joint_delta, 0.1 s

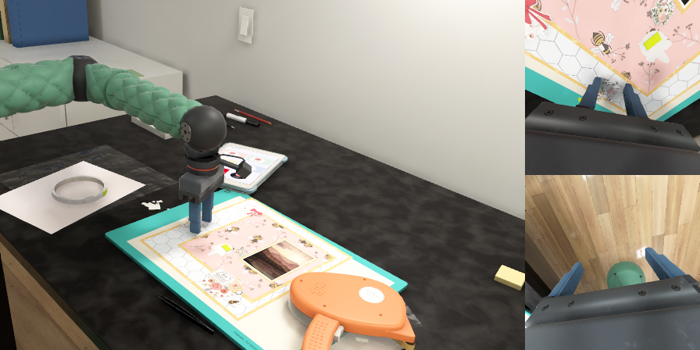R joints 97 25 -86 92 97 -96 67, 805 6 174, 0 0 -100, 0 -100 0, 110. L joints 103 115 -100 120 86 -94 29, 389 742 28, 0 0 -100, 39 -92 0, 41. Torso joints 460. Camera 1115 134 603, -61 66 -44, 71 70 8

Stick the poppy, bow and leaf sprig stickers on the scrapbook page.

L497500496500497507501500
